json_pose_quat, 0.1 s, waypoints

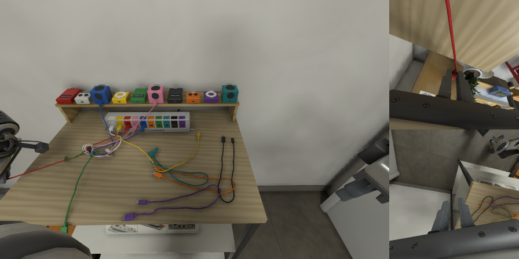R 392 -167 194, 11 14 -98, -78 63 0, 19. L 131 669 60, -31 39 -87, -78 -62 0, 11. Base. Head 25 42. Camera 116 35 504, 67 31 -67, 42 -91 0
{"right": {"position": [0.392, -0.167, 0.194], "rotation": [0.080, -0.430, 0.898, 0.039], "gripper": 0.019}, "left": {"position": [0.131, 0.669, 0.060], "rotation": [0.113, -0.870, 0.420, 0.231], "gripper": 0.011}, "base": [0.000, 0.000, 0.000], "head": [0.435, 0.734]}

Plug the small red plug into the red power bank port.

{"right": {"position": [0.392, -0.167, 0.193], "rotation": [0.080, -0.434, 0.896, 0.039]}, "left": {"position": [0.126, 0.673, 0.060], "rotation": [0.113, -0.870, 0.420, 0.233], "gripper": 0.000}, "head": [0.424, 0.732]}
